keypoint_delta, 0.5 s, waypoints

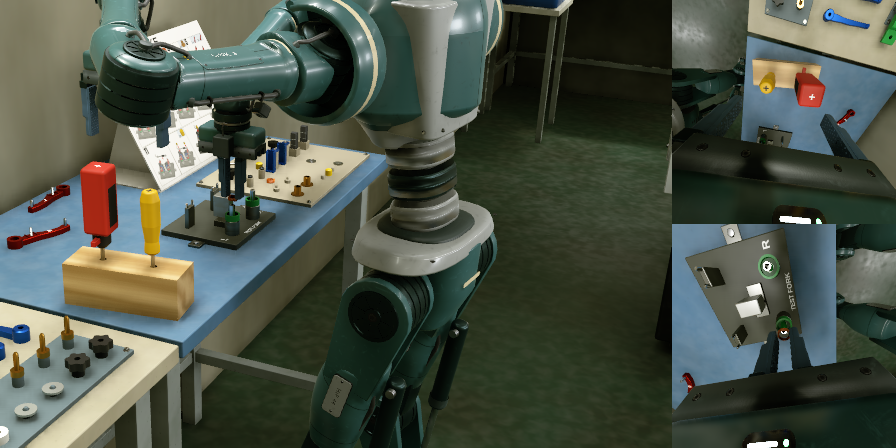R -160 646 1666, 1 100 0, 93 -1 -36, 17. L -292 460 1409, 0 100 0, -93 0 37, 110. Base. Camera 734, 2 39 92, 100 -4 0

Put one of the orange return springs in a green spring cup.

R502504498512500497481501509 L500500500 B500500500
